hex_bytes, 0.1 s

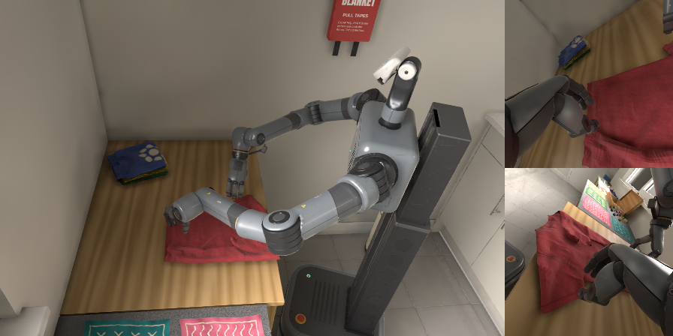R 31 1078 1118, 0 100 -1, -18 -1 -98, 32, tips 17 22 124, 26 71 124, 6 71 124, -15 72 121. L -169 1073 924, 2 100 0, 54 -1 -84, 32, tips 17 -23 124, 26 -71 125, 6 -71 124, -15 -72 121. Base. Camera 1156, 5 65 76, 100 -8 0

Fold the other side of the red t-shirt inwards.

82F7AD81C7FE7FC81FAA88008008008008008008008008008008008008057308297F880581BAAE800800800800800800800800800800800800800800800
